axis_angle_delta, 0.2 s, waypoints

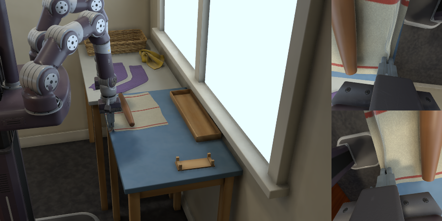R 312 72 18, 1 1 -100, 100 1 1, 3. L 310 306 17, 0 0 -100, -100 0 0, 4. Base. Camera 199 -1507 989, 20 84 -50, 98 -22 1

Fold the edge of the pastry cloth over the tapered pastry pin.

right position: -0.1 -0.1 0.0; rotation: -0.27 0.96 -0.06 0.2; gripper: 0.5
left position: -0.1 0.0 0.0; rotation: -0.45 0.89 0.13 0.2; gripper: 0.0
base: 0.0 0.0 0.0
